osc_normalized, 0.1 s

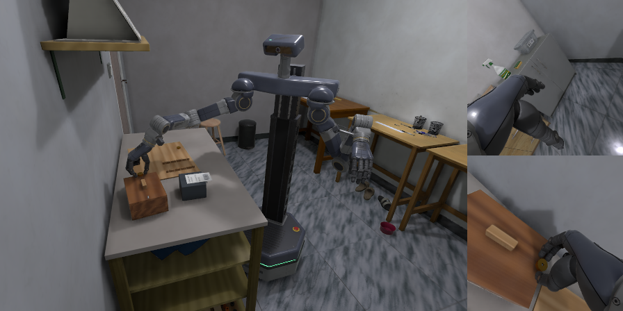R 658 -434 99, 0 0 -100, 82 -57 0, 27, tips 14 25 124, 25 67 125, 6 68 125, -10 42 64, -21 40 58. L 341 419 172, 20 4 -98, -96 -17 -20, 96, tips 15 12 123, 21 -106 124, 4 -106 125, -13 -107 122, -28 -104 102. Base. Camera 1359 373 680, -81 -39 -44, -45 89 3

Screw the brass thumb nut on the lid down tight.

[0.000, 0.000, 0.000, 0.000, 0.000, 0.000, 0.65, 0.002, -0.008, 0.000, 0.003, 0.012, 0.000, 0.000, 0.000, 0.000, 0.000, 0.000, 0.000, 0.000, 0.000, 0.000, 0.000, 0.000, 0.000, 0.000, 0.000, 0.000, -1.00, 0.000, 0.000, 0.000, 0.000, 0.000, 0.000, 0.000, 0.000, 0.000, 0.000, 0.000, 0.000, 0.000, 0.000, 0.000, 0.000, 0.000, 0.000]
